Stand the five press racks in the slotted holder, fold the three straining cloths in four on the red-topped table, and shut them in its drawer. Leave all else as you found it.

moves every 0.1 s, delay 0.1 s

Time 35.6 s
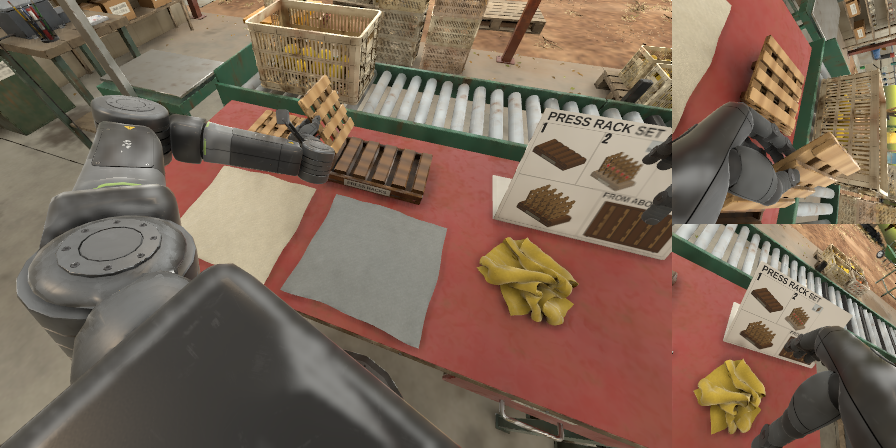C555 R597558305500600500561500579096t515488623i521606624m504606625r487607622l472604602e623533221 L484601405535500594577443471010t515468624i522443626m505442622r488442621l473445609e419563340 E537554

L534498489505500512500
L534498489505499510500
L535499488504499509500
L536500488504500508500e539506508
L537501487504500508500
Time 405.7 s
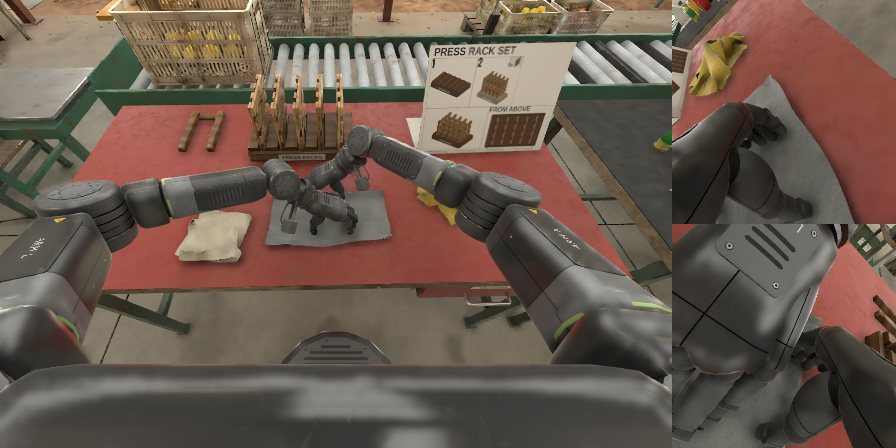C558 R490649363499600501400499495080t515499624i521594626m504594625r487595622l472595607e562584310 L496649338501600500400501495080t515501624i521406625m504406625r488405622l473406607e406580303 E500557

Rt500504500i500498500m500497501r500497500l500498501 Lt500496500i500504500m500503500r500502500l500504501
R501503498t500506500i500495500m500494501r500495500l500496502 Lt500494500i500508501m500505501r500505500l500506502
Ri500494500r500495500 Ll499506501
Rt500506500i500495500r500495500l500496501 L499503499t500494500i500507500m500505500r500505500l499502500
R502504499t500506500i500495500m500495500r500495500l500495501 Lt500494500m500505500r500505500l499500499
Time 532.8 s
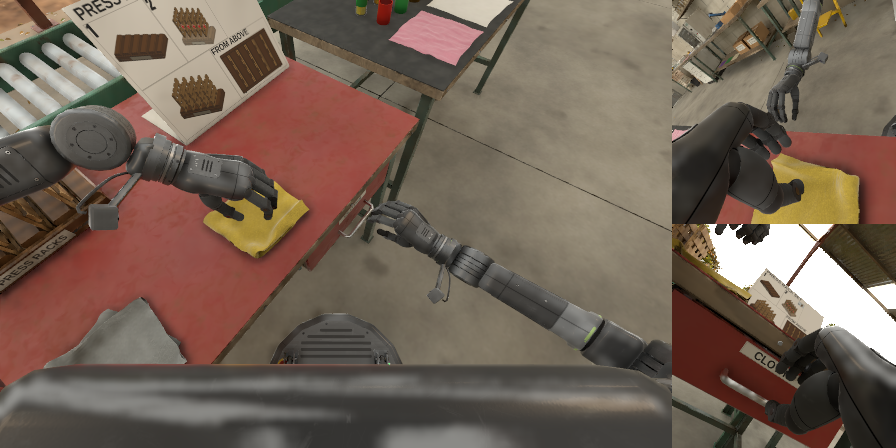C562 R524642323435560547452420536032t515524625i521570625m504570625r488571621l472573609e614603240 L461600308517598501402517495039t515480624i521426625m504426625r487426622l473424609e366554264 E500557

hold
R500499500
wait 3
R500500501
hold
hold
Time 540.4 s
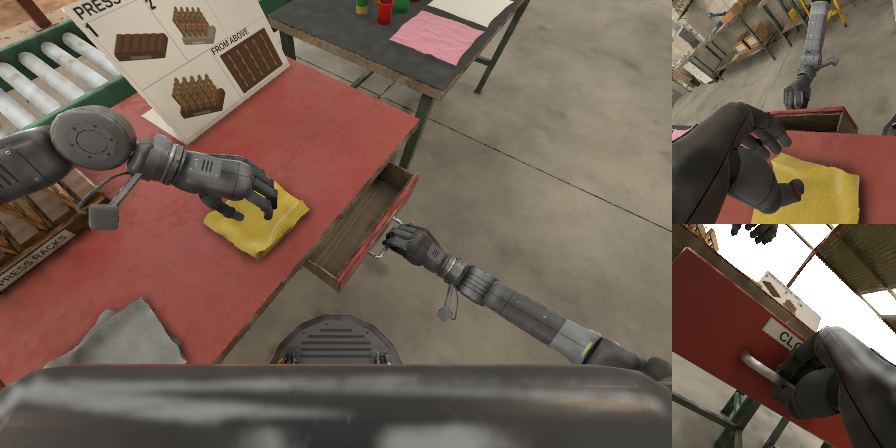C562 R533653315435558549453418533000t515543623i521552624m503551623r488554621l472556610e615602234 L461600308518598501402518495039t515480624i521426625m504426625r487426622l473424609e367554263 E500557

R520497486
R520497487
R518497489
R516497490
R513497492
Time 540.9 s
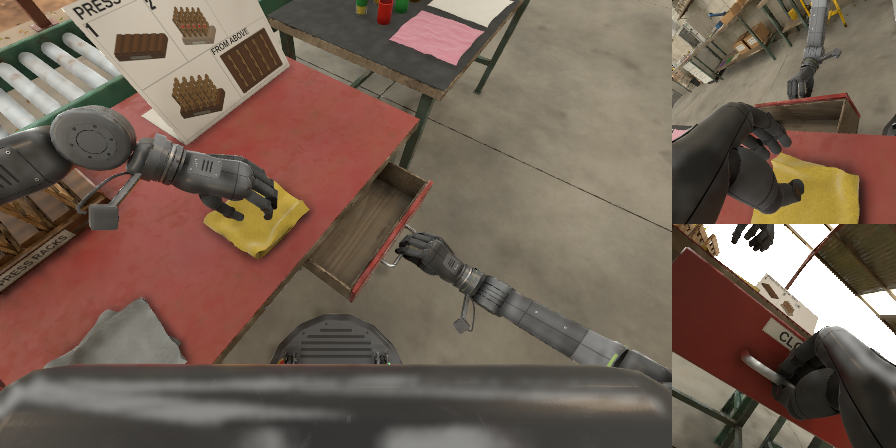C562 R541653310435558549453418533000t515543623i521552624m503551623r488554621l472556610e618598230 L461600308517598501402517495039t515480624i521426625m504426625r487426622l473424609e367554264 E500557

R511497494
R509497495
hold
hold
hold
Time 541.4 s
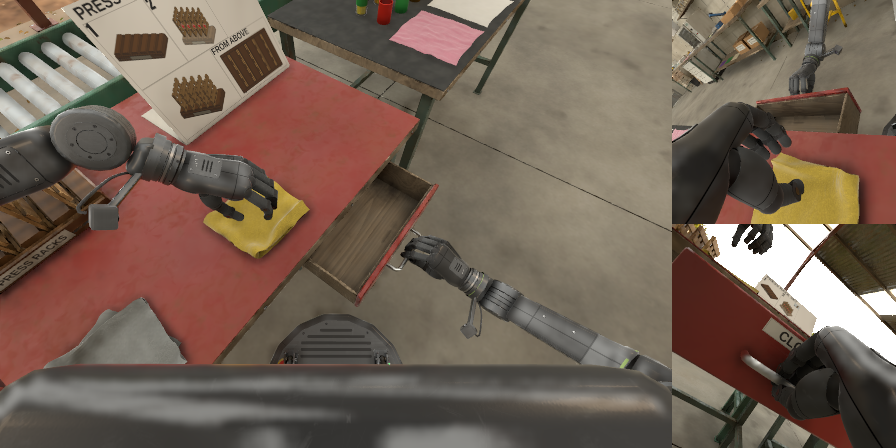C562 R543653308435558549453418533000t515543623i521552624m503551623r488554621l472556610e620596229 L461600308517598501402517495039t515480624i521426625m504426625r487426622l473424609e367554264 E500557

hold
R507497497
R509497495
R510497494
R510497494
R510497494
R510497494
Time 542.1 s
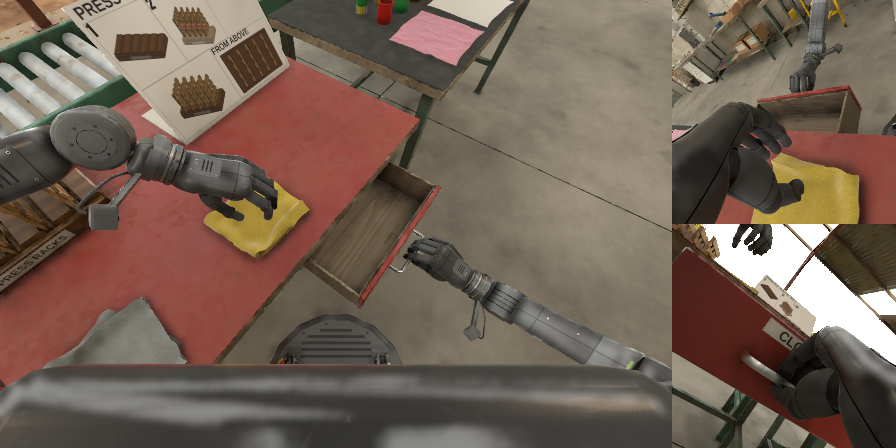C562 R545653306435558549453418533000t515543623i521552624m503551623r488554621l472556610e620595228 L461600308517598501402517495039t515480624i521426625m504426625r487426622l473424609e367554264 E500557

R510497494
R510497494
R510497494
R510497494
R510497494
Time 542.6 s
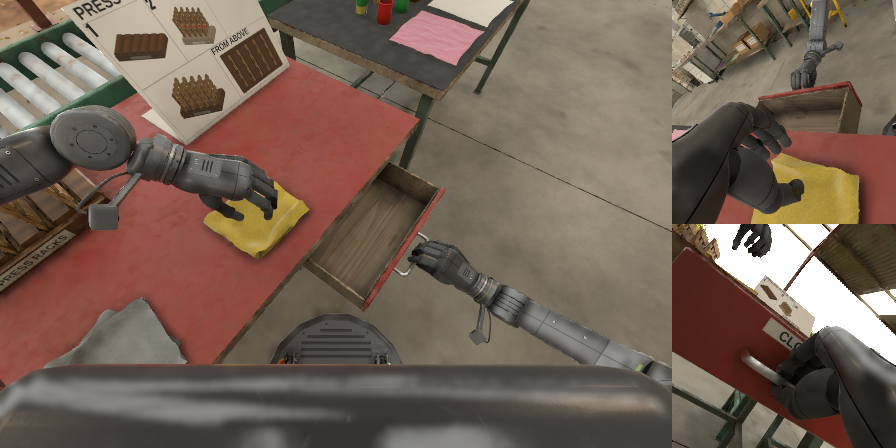C562 R548653304435558549453418533000t515543623i521552624m503551623r488554621l472556610e621594227 L461600308517598501402517495039t515480624i521426625m504426625r487426622l473424609e367554264 E500557

R510497494
R510497494
R510497494
R510497494
R510497494
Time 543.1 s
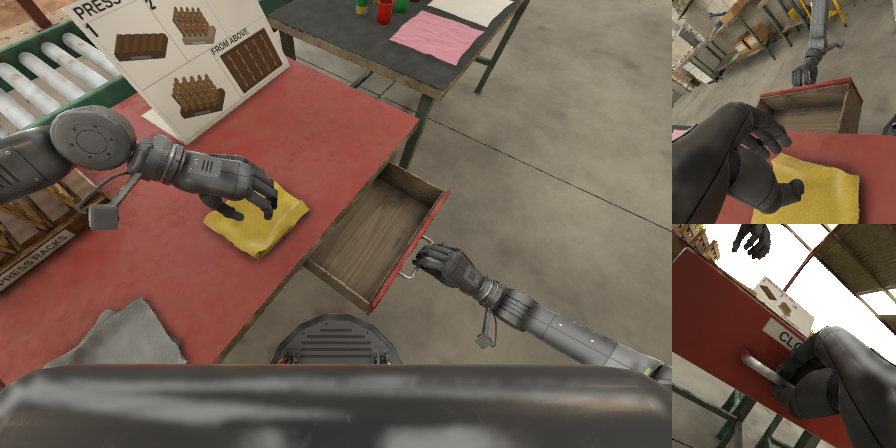C562 R550653302435558549453418533000t515543623i521552624m503551623r488554621l472556610e622592226 L461600308517598501402517495039t515480624i521426625m504426625r487426622l473424609e366554264 E500557

R510497494
R509497495
R509497495
R510497494
R510497494
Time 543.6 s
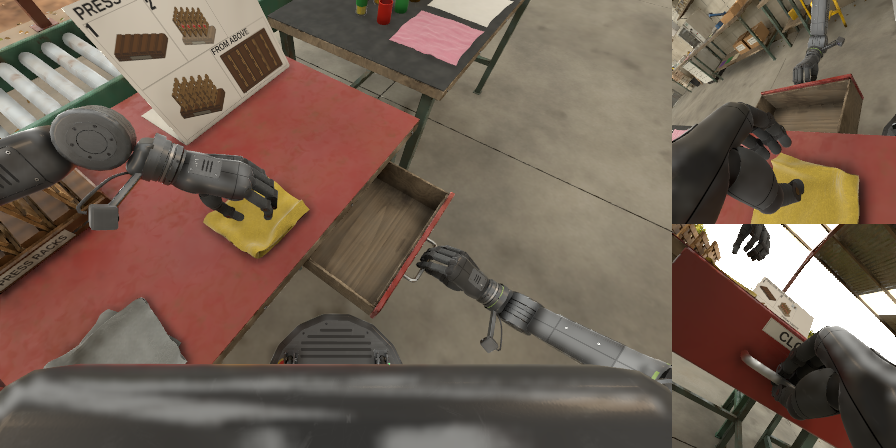C562 R552653301435558549453418533000t515543623i521552624m503551623r488554621l472556610e623590225 L461600308517598501402517495039t515480624i521426625m504426625r487426622l473424609e366554264 E500557

R510497494
R510497494
R510497494
R510497494
R510497494
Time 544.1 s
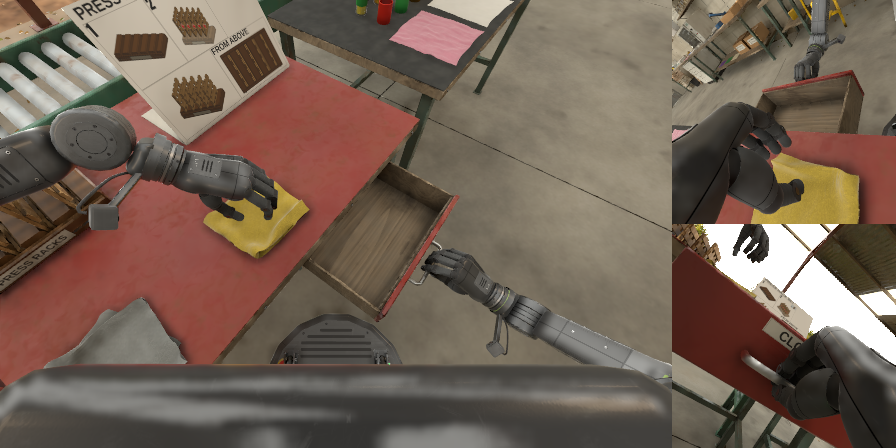C562 R555653299435558549453418533000t515543623i521552624m503551623r488554621l472556610e624589225 L461600308517598501402517495039t515480624i521426625m504426625r487426622l473424609e366554264 E500557

R510497494
R510497494
R510497494
R510497494
R510497494
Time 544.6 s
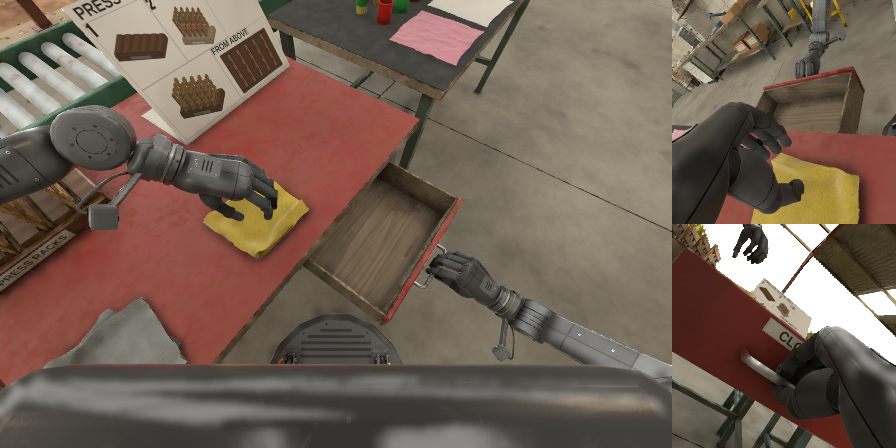C562 R558653297435558549453418533000t515543623i521552624m503551623r488554621l472556610e625587224 L461600308517598501402517495039t515480624i521426625m504426625r487426622l473424609e366554264 E500557

R509497494
R509497494
R509497494
R510497494
R510497494
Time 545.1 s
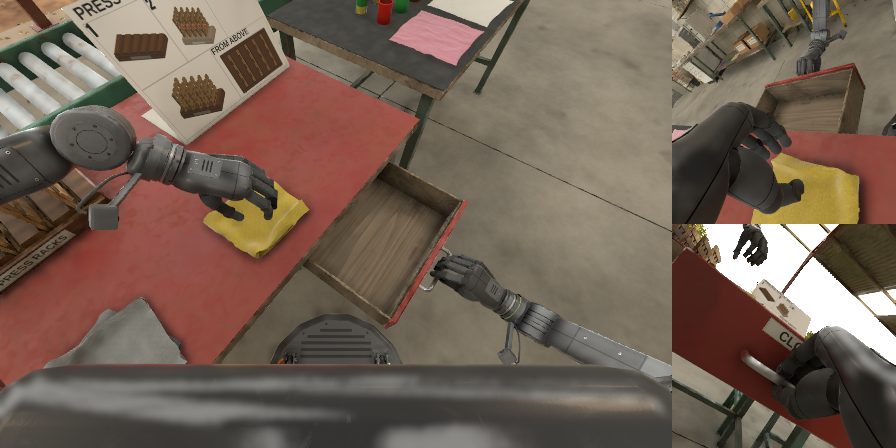C562 R560653295435558549453418533000t515543623i521552624m503551623r488554621l472556610e626586223 L461600308517598501402517495039t515480624i521426625m504426625r487426622l473424609e366554264 E500557

R510497494
R510497494
R509497494
R509497494
R510498494
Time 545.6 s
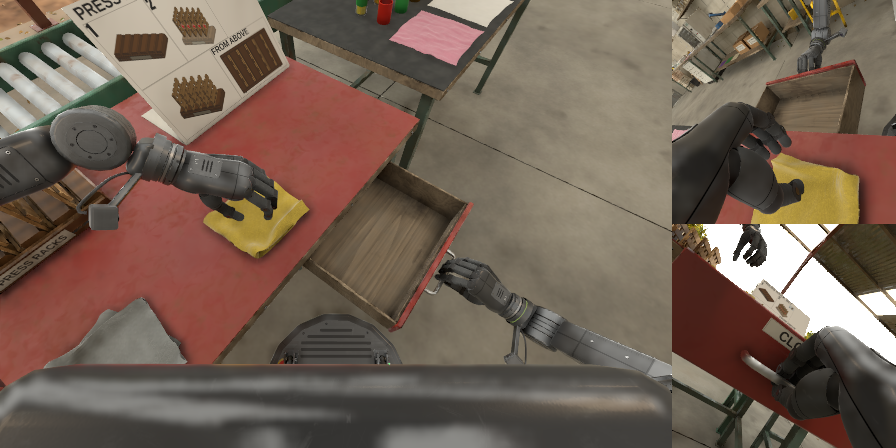C562 R563653293435558549453418533000t515543623i521552624m503551623r488554621l472556610e626584223 L461600308517598501402517495039t515480624i521426625m504426625r487426622l473424609e366554264 E500557

R510498494
R510497494
R510497494
R509497494
R509497494
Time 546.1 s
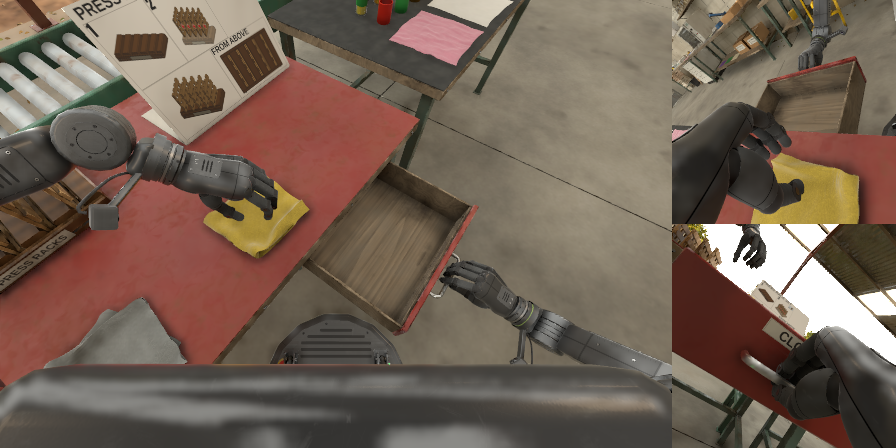C562 R565653291434558549453418533000t515543623i521552624m503551623r488554621l472556610e627583222 L461600308517598501402517495039t515480624i521426625m504426625r487426622l473424609e366554264 E500557

R510497494
R510497494
R509498494
R509498494
R510497494
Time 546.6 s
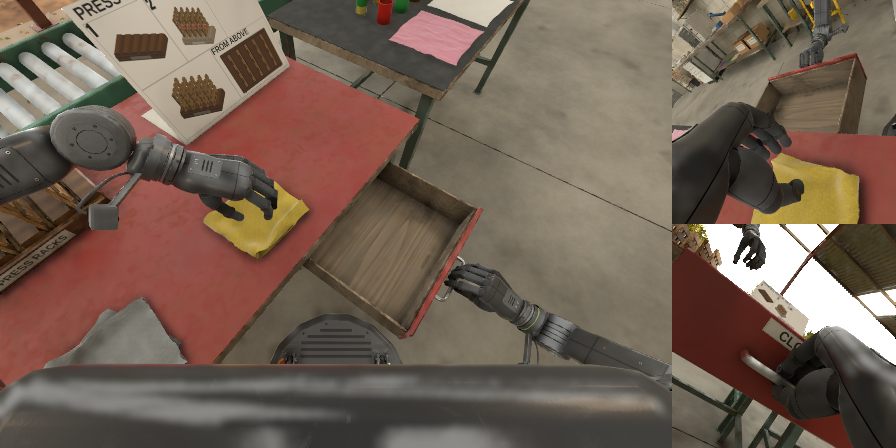C562 R568653289434557549453418533000t515543623i521552624m503551623r488554621l472556610e627582222 L461600308517598501402517495039t515480624i521426625m504426625r487426622l473424609e366554264 E500557

R510497494
R509498494
R509498494
R510497494
R510497494
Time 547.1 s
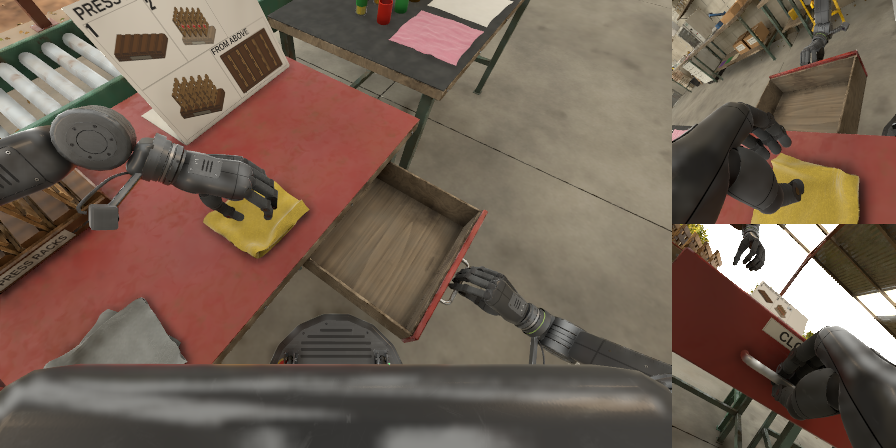C562 R570653288434557549453418533000t515543623i521552624m503551623r488554621l472556610e628580222 L461600308517598501402517495039t515480624i521426625m504426625r487426622l473424609e366554264 E500557

R510498494
R509498494
R510498494
R510497494
R510498494
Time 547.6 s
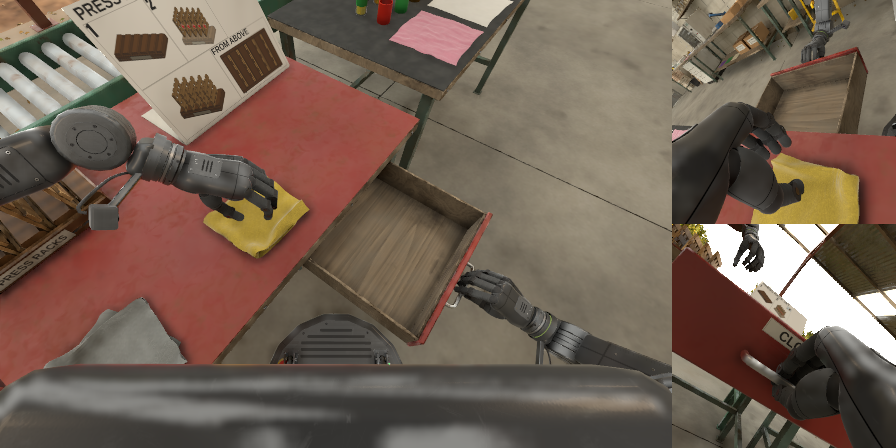C562 R573653286434557549453418533000t515543623i521552624m503551623r488554621l472556610e628579221 L461600308517598501402517495039t515480624i521426625m504426625r487426622l473424609e366554264 E500557

R509498494
R509498494
R510498494
R510498494
R510498494
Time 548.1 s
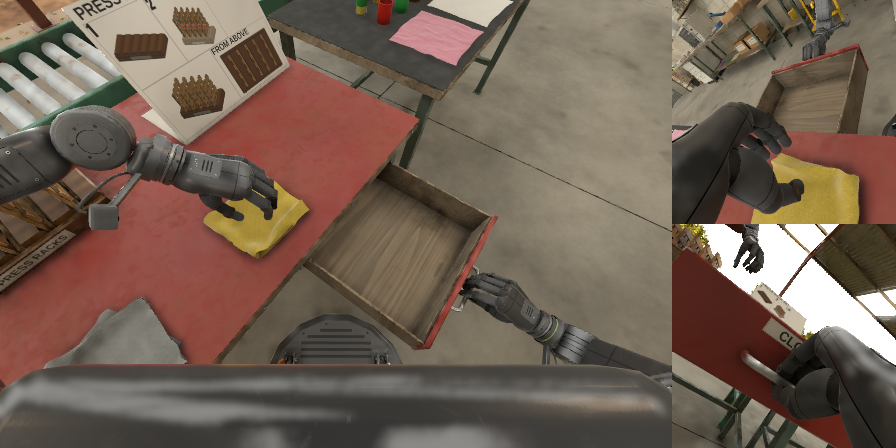C562 R575653284434557549453418533000t515543623i521552624m503551623r488554621l472556610e629578221 L461600308517598501402517495039t515480624i521426625m504426625r487426622l473424609e366554264 E500557

R509498494
R509498494
R510498494
R511498493
R512498492
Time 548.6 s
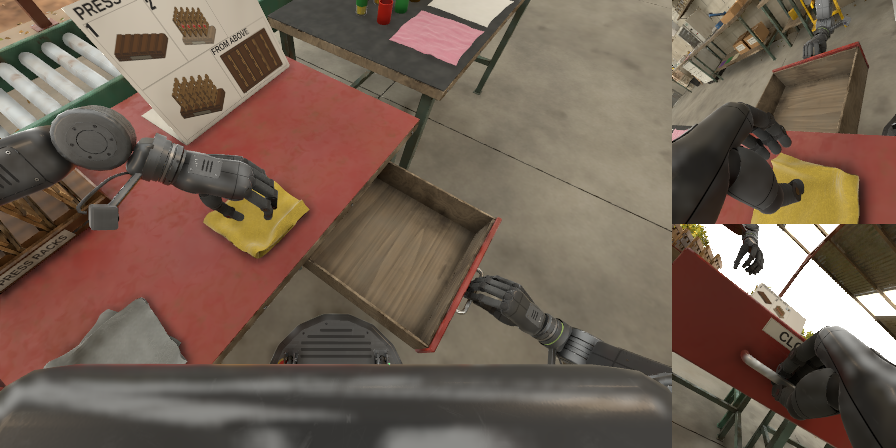C562 R577653282434557549453418533000t515543623i521553625m503551624r488555622l472556610e629578221 L461600308517598501402517495039t515480624i521426625m504426625r487426622l473424609e367554264 E500557

R501500499500500500500
hold
hold
R503498498
hold
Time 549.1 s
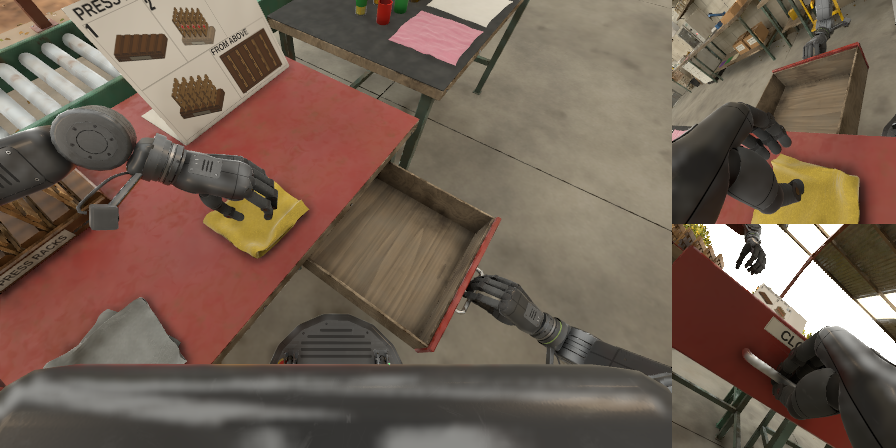C562 R576653283435557550452418532000t515545622i521553625m503550623r488554621l471557610e629578221 L461600308517598501402517495039t515480624i521426625m504426625r487426622l473424609e366554264 E500557

R500499500500500500500
hold
hold
Rt506536477i498478489m502494497l502494498
R500499500500500500500
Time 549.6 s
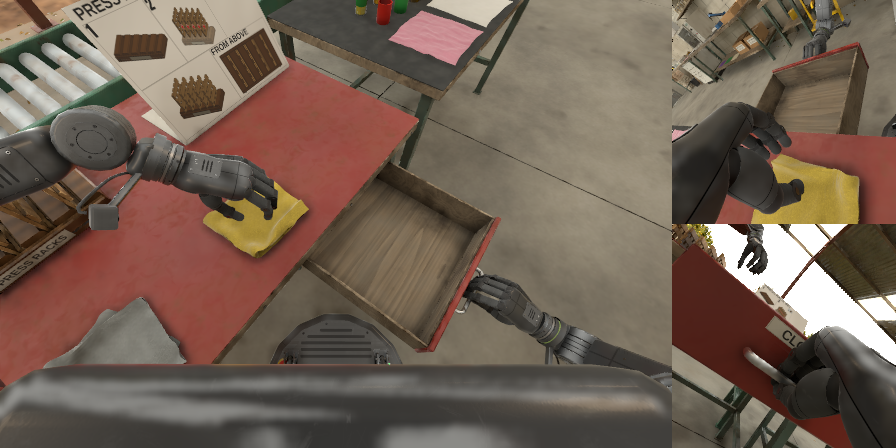C562 R576653283435557550451418531000t515545622i521552624m503549622r488553621l471557610e628578221 L461600308517598501402517495039t515480624i521426625m504426625r487426622l473424609e366554264 E500557

hold
R500499500l502495499
Rt506535477i498479489m499494497
hold
R500499500500500500500t505534476
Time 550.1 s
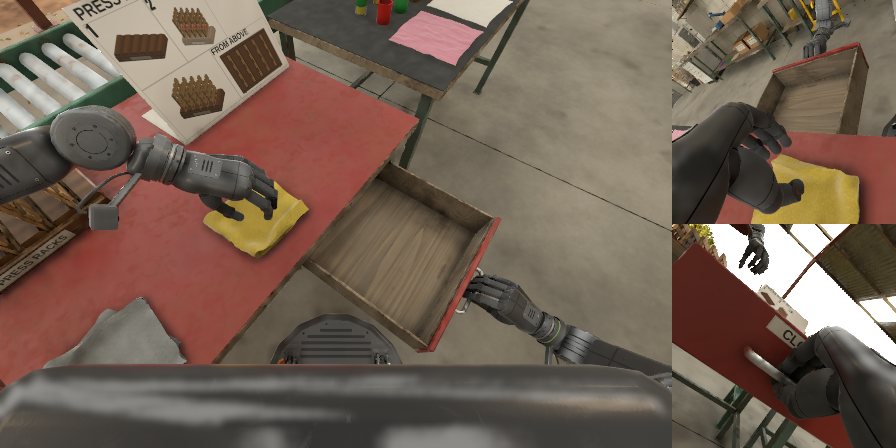C562 R576654283435558550451418530000t515546622i521553625m504548623r488552620l472557610e628578221 L461600308517598501402517495039t515480624i521426625m504426625r487426622l473424609e366554264 E500557

Ri499479489
Rt506533476i500480489m501495497l502494498
Rt506532477
Rt503519487i501489495m500498498l501496499
Rt500500498i502500501m499501501r500499500l501499500
Rt499495499i502505502m499502501r500501500l500501500
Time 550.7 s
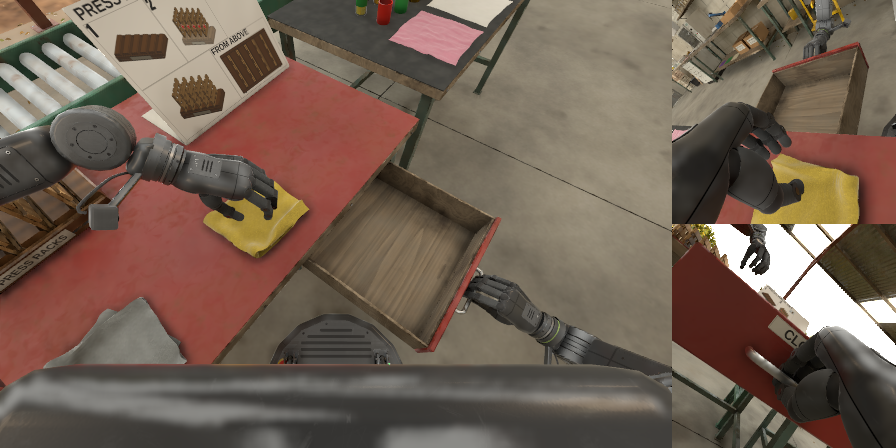C562 R576654283435558550450418529000t514546620i521553624m503548622r488551620l471557610e628579221 L461600308517598501402517495039t515480624i521426625m504426625r487426622l473424609e366554264 E500557

Rt498495499i501506502m499503501r500503500l500502500
Rt498495500i501505501m499504501r500503500l500503500
Ri500503500m499504500r500503500l500503500
Rt500492502i499506499m498510501r500507500l501506499
Rt501486503i499511499m499514501r500513501l501510499
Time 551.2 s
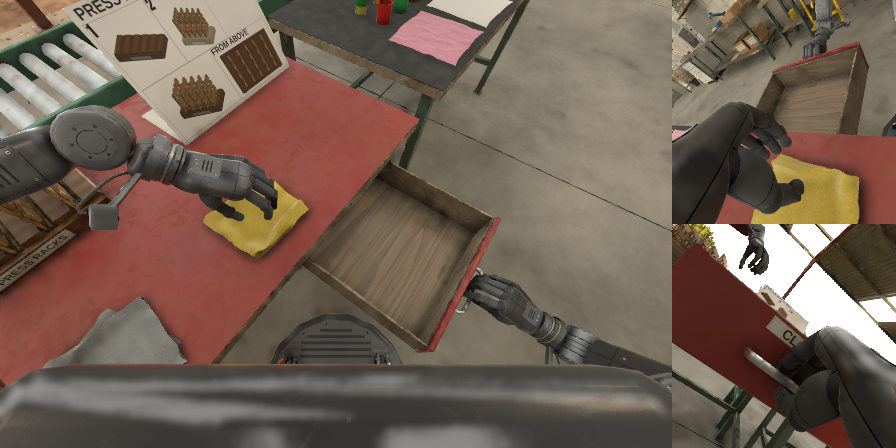C562 R576653283435557550451418530002t513539620i522559626m501552623r488555620l471561610e628578221 L461600308517598501402517495039t515480624i521426625m504426625r487426622l473424609e366554264 E500557

Rt502485503i500511500m501513502r500510501l501508499
Rm501512502r500507501l500509499
Rt501495502m501508502r500505500l500505500
Rm501505501l500503500
hold
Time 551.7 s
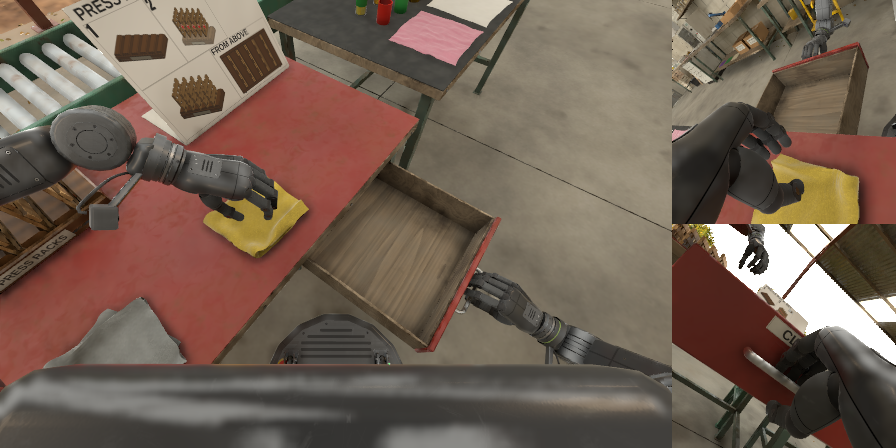C562 R576653283435557550451418530032t514523624i521571626m502570626r487569621l472573609e628578221 L461600308517598501402517495039t515480624i521426625m504426625r487426622l473424609e366554264 E500557

Rm501500500
hold
Ri500499499m501499499
hold
Rm501500500
R503497498499500501500
R507493495497501503500
R510490493
R511490492
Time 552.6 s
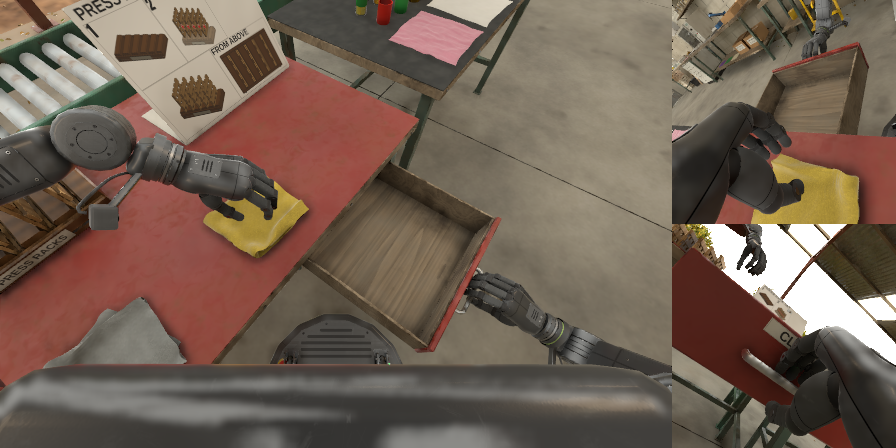C562 R577652282434557549452418531032t514523624i521570625m504571626r487571621l473573609e629577221 L461600308517598501402517495039t515480624i521426625m504426625r487426622l473424609e366554264 E500557

R512489492
R512489492
R509491493
R507493495
R504495497
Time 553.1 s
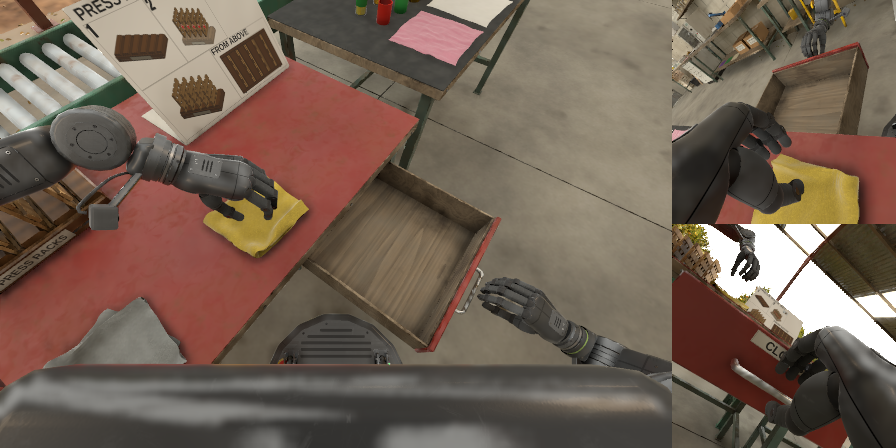C562 R583647278434557549453418533032t514523624i521570625m504571626r487571621l473573609e632570222 L461600308517598501402517495039t515480624i521426625m504426625r487426622l473424609e366554264 E500557

hold
hold
hold
hold
R499488501500500501500t501496500i500504500m500504500r500504500l500504500
R499475503501500503500
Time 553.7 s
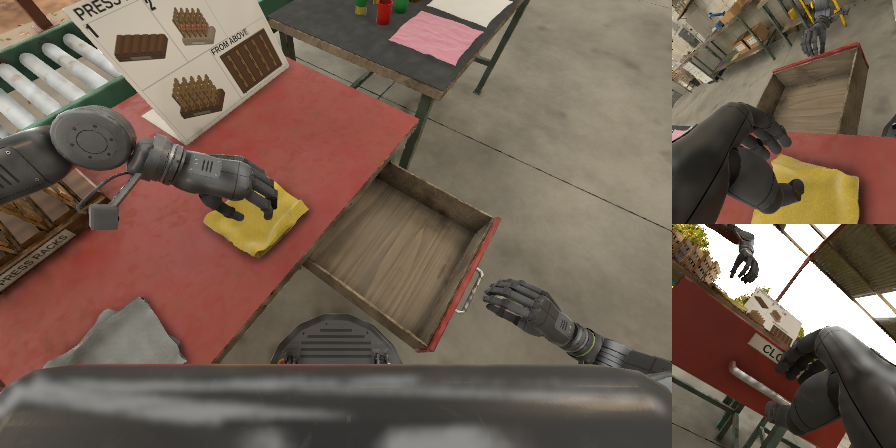C562 R584646277434557549453418532032t514523624i521570625m504571626r487571621l473573609e632568223 L461600308517598501402517495039t515480624i521426625m504426625r487426622l473424609e366554264 E500557

R498462506502499504500
R495457509502499505500t500499500
R490461514501499504500
R484470518501499502500
R475477525
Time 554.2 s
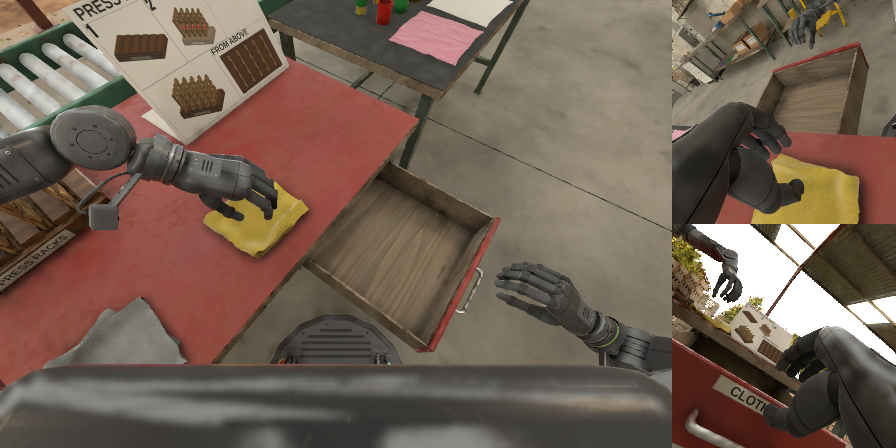C562 R581628281430552549458414530040t515519624i521574625m504575626r487575621l473577609e635553233 L461600308517598501402517495039t515480624i521426625m504426625r487426622l473424609e366554264 E500557

R468481531500500500500
R462483535499500499500
R460486536499500498500
R460488536498500497500
R463489535497500496500
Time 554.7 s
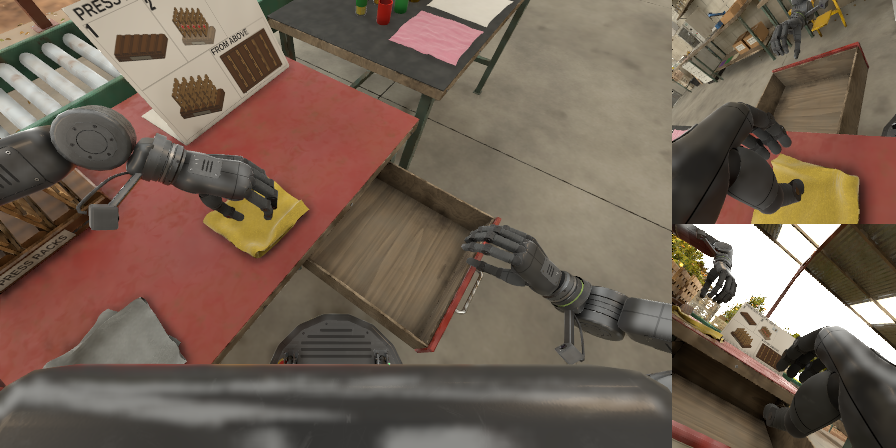C562 R564619298431553549457415530040t515519624i521574625m504575626r487575621l473577609e635551235 L461600308517598501402517495039t515480624i521426625m504426625r487426622l473424609e366554264 E500557

R464490534496500495500
R464491534496501494500
R463492535496501493500
R464493534496501494500
R470495529497500495500
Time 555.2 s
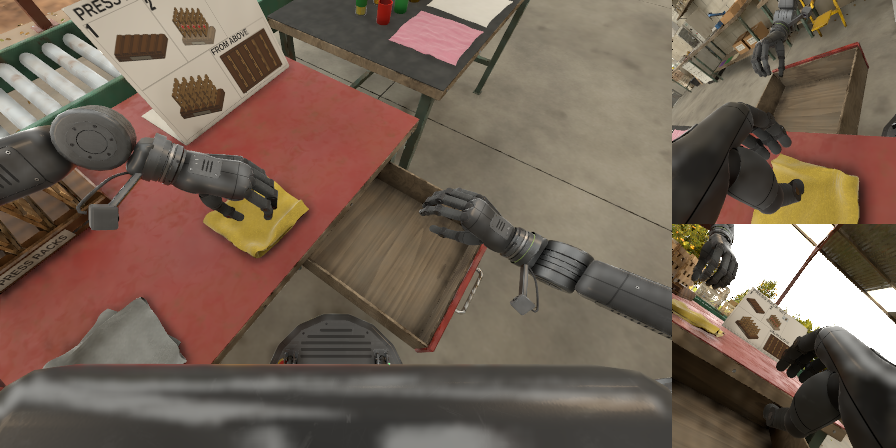C562 R545615315436563545449422536040t515519624i521574625m504575626r487575621l473577609e633568232 L461600308517598501402517495039t515480624i521426625m504426625r487426622l473424609e366554264 E500557

R478497522498500496500
R487498512
R495499504
hold
hold
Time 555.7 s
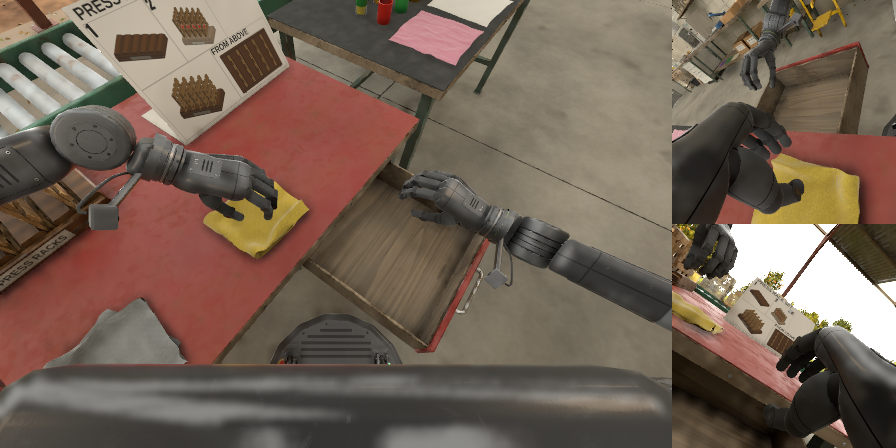C562 R538614322439567543445425538040t515519624i521574625m504575626r487575621l473577609e630576240 L461600308517598501402517495039t515480624i521426625m504426625r487426622l473424609e366554264 E500557

R501500501
R501500504500502500500
R501499510500504499500
R502499517500506498500e498503508
R503499524500507497500e497504512
R503500529499508496500e495507514
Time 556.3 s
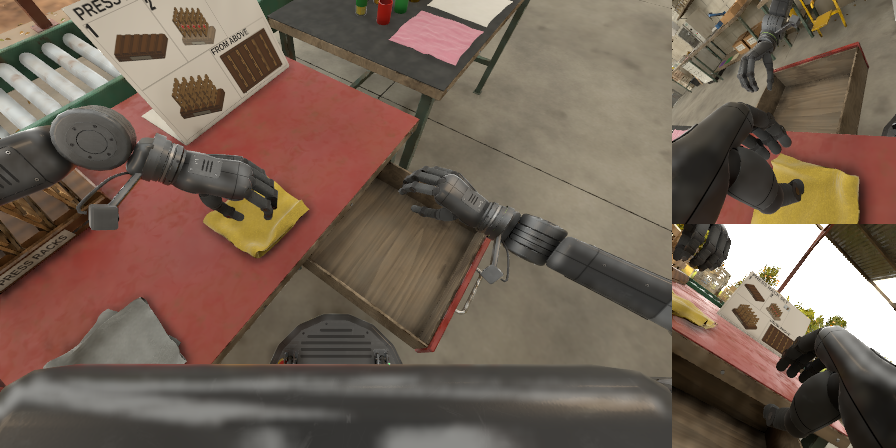C562 R538614326442567546446426541040t515519624i521574625m504575626r487575621l473577609e630577241 L461600308517598501402517495039t515480624i521426625m504426625r487426622l473424609e366554264 E500557

R502501532498509496500e494509516
R501502534497510494500
R499502533496508492500
R496501532494506491500e489507528
R492502529492503490500e488506530
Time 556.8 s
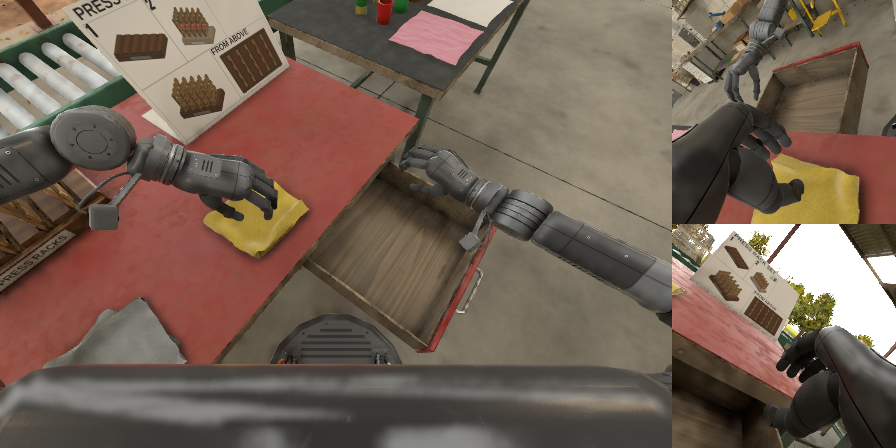C562 R540615342456574550447433552040t515519624i521574625m504575626r487575621l473577609e626581250 L461600308517598501402517495039t515480624i521426625m504426625r487426622l473424609e366554264 E500557

R486502523491499488500e486504534
R482499518490495486500e486498537
R478496510490490486500e485493538
R475492502490485486500e484488539
R475488495490482486500e484484538
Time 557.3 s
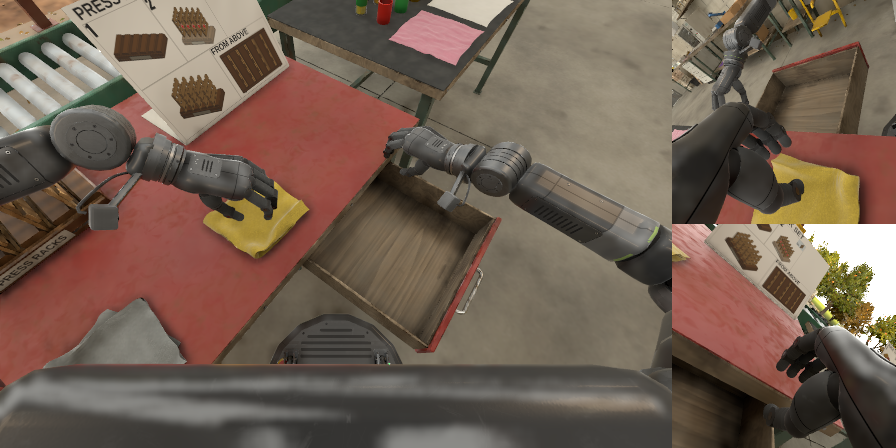C562 R533616352472589536432455558040t515519624i521574625m504575626r487575621l473577609e620581268 L461600308517598501402517495039t515480624i521426625m504426625r487426622l473424609e366554264 E500557

R475483490490479486500e484480537
R477480485492476486500e484477535
R480477481493475488500e484475531
R484475478494474489500e485473527
R488474478494475490500e485473524
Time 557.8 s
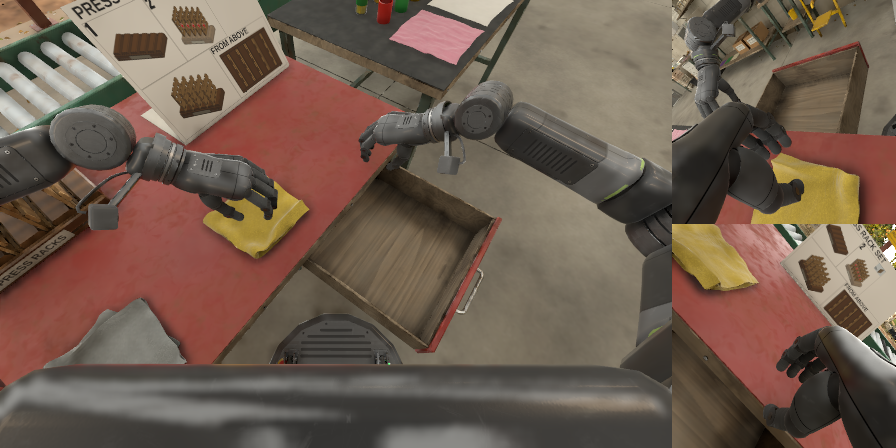C562 R521609346486598513407483531040t515519624i521574625m504575626r487575621l473577609e612571286 L461600308517598501402517495039t515480624i521426625m504426625r487426622l473424609e366553263 E500557

R491476479495477492500e487474520
R494477481496480493500e489477516
R497479483497483495500e491479512
R498483487497486496500e492484509
R500488490498490497500e494488506
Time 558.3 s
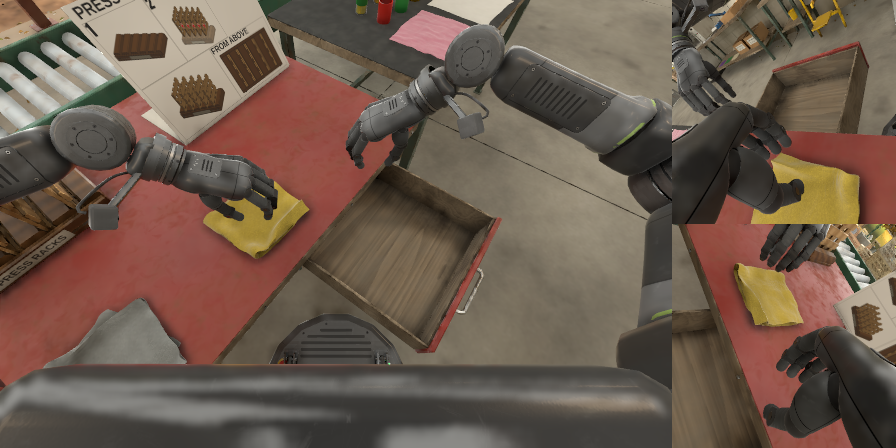C562 R517597336497600502400498494040t515519624i521574625m504575626r487575621l473577609e605558296 L461600308517598501402517495039t515480624i521426625m504426625r487426622l473424609e366554263 E500557

R500493494499494498500e496493504
hold
hold
R501498499
hold
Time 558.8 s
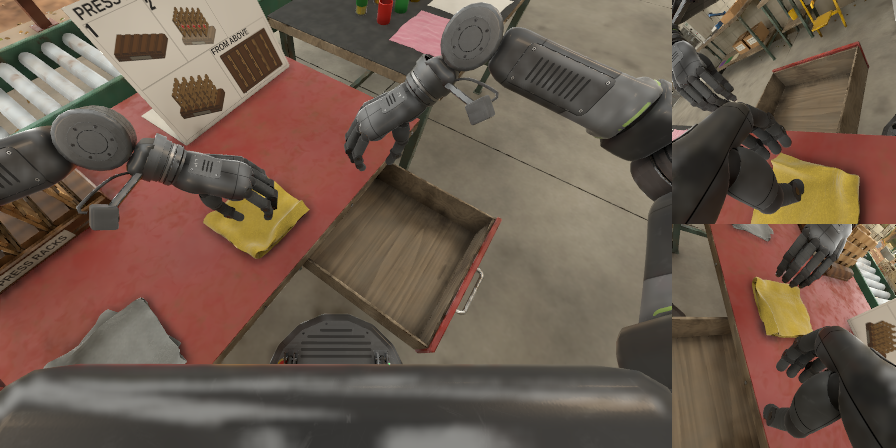C562 R517594333500600500401500483040t515519624i521574625m504575626r487575621l473577609e604555298 L461600308517598501402517495039t515480624i521426625m504426625r487426622l473424609e366554264 E500557

hold
R500499499
hold
R500499498
hold
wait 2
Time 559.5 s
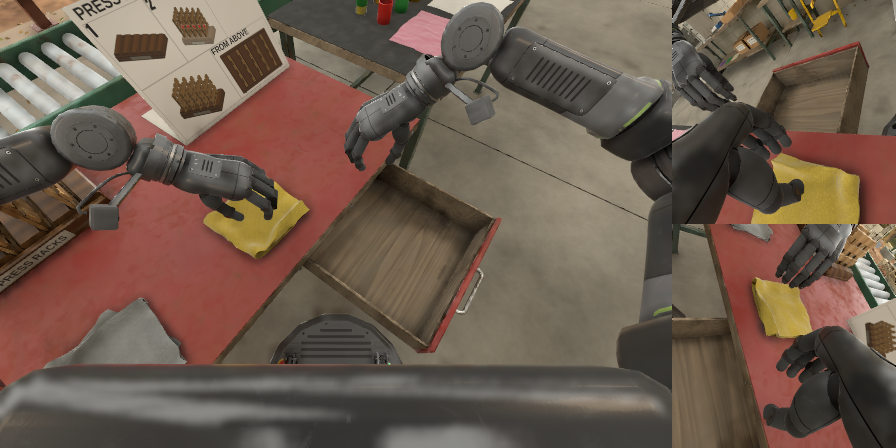C562 R517594333500600500401500484040t515519624i521574625m504575626r487575621l473577609e604555298 L461600308517598501402517495039t515480624i521426625m504426625r487426622l473424609e366554263 E500557

R501501499 L510499497500499502500t500501500m500499500r500499500l500499500
R501502499 L522500495500498504500
R501505499 L536501494500498506500
R501506499 L546501494499497508500
R501507499 L551501494499497508500
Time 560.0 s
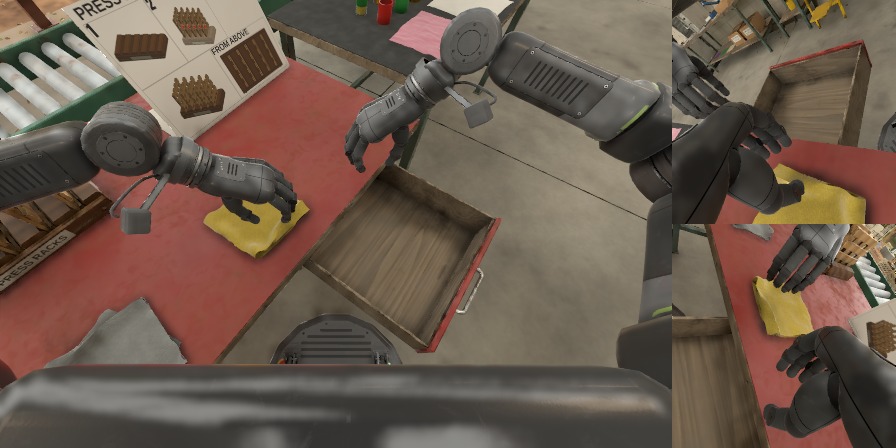C562 R517596333500600500401500484040t515519624i521574625m504575626r487575621l473577609e604555298 L471600306511599501401511493040t515481624i521426625m504425625r487426622l473424609e370554271 E500557

R501507499 L552502496500496508500e544496556
R501507499 L551502497500496506500
R500507499 L549502499500497504500
R500507498 L549502500500498502500
R500507498 L549503502500498500500
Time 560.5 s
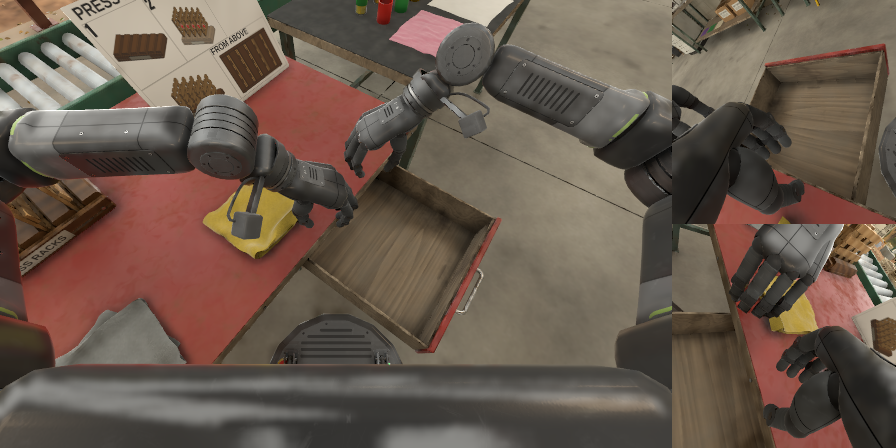C562 R517600333500600500401500484040t515519624i521574625m504575626r487575621l473577609e604557297 L496602305500600500401500487040t515481624i521426625m504425625r487426622l473423609e391554297 E500557

R500507499 L549503504500498499500
R500507499 L547503506500498499500
R500505499500500501500 L539502506e539501516
R500503499 L528501504501498500500
R499501499 L514500502
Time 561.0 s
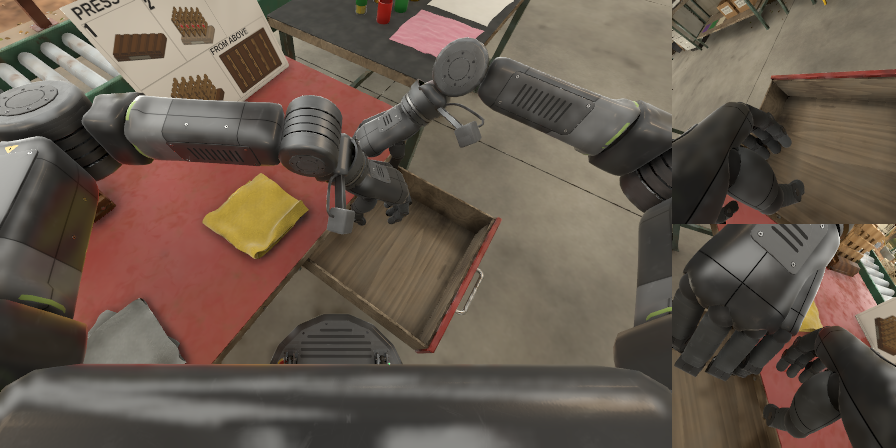C563 R517603333499600500401499484040t515519624i521574625m504575626r487575621l473577609e604559296 L518604308499600499401499484040t515481624i521426625m504425625r487426622l473423609e415556310 E500557

L504499500
hold
hold
hold
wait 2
L498499499
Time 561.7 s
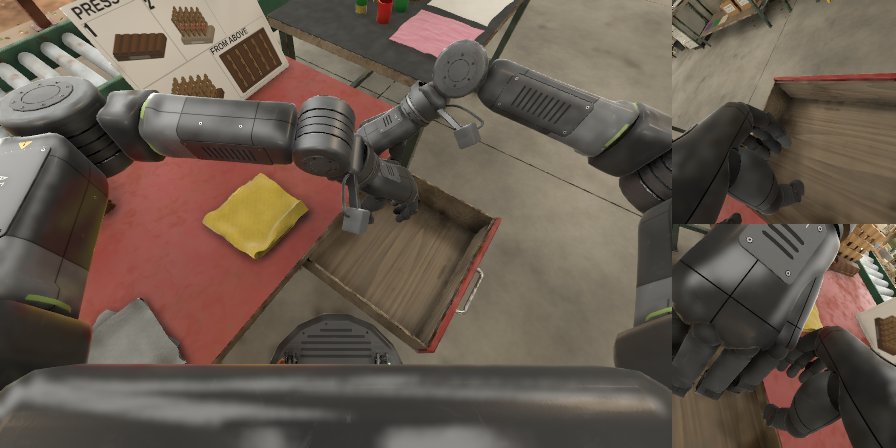C563 R517604333499600500401499484040t515519624i521574625m504575626r487575621l473577609e604560296 L521604308500600500401500483040t515481624i521426625m504425625r487426622l473423609e419556311 E500557

hold
L498499499
hold
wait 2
B500500505
B500500515
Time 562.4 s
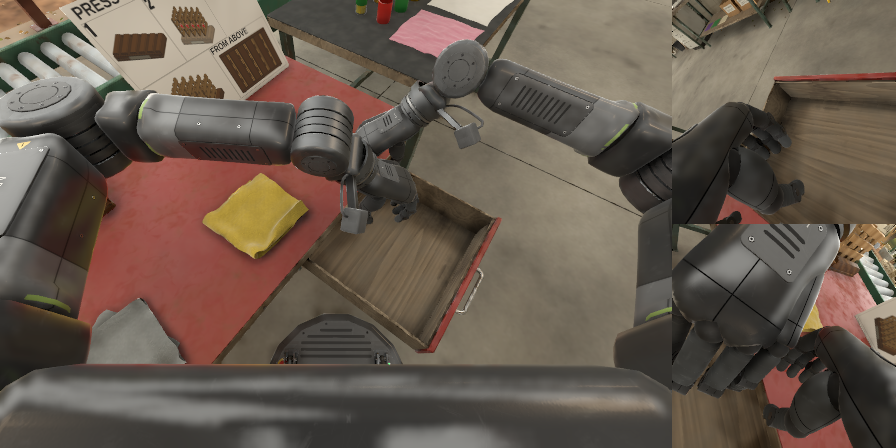C563 R517604333499600500401499484040t515519624i521574625m504575626r487575621l473577609e604560296 L520604308500600500401500483040t515481624i521426625m504425625r487426622l473423609e418556311 E500557

B500499527
B500499538
B500499547
B500499556
B500499563
